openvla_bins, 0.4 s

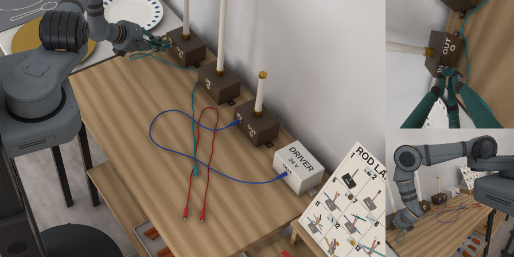R -111 -295 2170, 65 8 75, 20 94 -27, 15. Base. Camera 1523, 1 -65 -76

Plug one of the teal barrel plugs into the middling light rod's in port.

138 123 132 131 131 127 1 128 128 128
